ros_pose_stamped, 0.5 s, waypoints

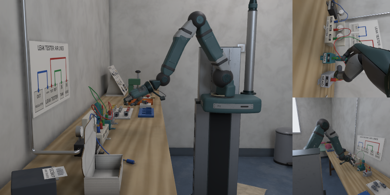R 184 -512 122, -29 -61 -74, 77 -61 19, 10, tips 18 29 106, 18 65 107, 6 44 75. Base. Camera 1775 -272 414, -98 -9 -15, -9 100 0
pose: {position: {x: 0.1842, y: -0.5119, z: 0.1221}, orientation: {x: 0.853, y: 0.378, z: -0.275, w: 0.233}}
gripper: {position: 0.0104}
thumb: {thumb_x: 0.0175, thumb_y: 0.0289, thumb_z: 0.1059}
index: {index_x: 0.0175, index_y: 0.0648, index_z: 0.1075}
middle: {middle_x: 0.0064, middle_y: 0.0438, middle_z: 0.0746}
base: {forward: 0.0000, left: 0.0000, turn_left: 0.000}

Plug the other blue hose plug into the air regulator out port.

pose: {position: {x: 0.3902, y: -0.4840, z: 0.1087}, orientation: {x: 0.861, y: 0.457, z: -0.132, w: 0.177}}
gripper: {position: 0.0115}
thumb: {thumb_x: 0.0178, thumb_y: 0.0285, thumb_z: 0.1064}
index: {index_x: 0.0174, index_y: 0.0647, index_z: 0.1075}
middle: {middle_x: 0.0064, middle_y: 0.0440, middle_z: 0.0752}
base: {forward: -0.0001, left: 0.0000, turn_left: 0.000}
